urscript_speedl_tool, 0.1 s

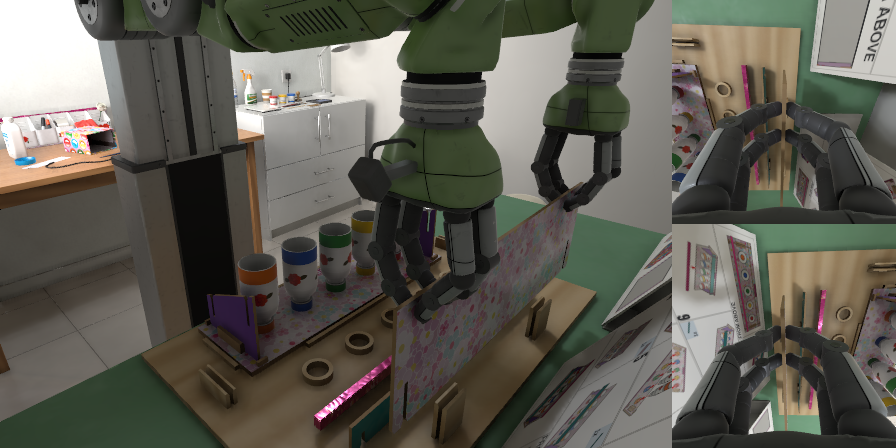R 78 213 332, 1 100 -1, -72 2 70, 0, tips 19 -7 147, 18 7 147, -18 7 146, -18 -7 146. L 317 213 575, 1 100 -1, 71 -2 -70, 0, tips 18 7 146, 18 -8 146, -18 -8 146, -18 7 146. Base. Camera 1257, 0 40 92, 100 1 0

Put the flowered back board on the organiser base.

speedl(in_tool([-0.003, 0.185, -0.098, 0.10, 0.00, 0.00]), a=5) # right
rq_move(255) # right
set_thumb([0.000, 0.000, 0.000]) # right
set_index([0.000, 0.000, 0.000]) # right
set_middle([0.000, 0.000, 0.000]) # right
set_ring([0.000, 0.000, 0.000]) # right
speedl(in_tool([0.003, -0.193, -0.085, -0.09, -0.01, -0.01]), a=5) # left
rq_move(255) # left
set_thumb([0.000, 0.000, 0.000]) # left
set_index([0.000, 0.000, 0.000]) # left
set_middle([0.000, 0.000, 0.000]) # left
set_ring([0.000, 0.000, 0.000]) # left
set_base([0.000, 0.000, 0.00])
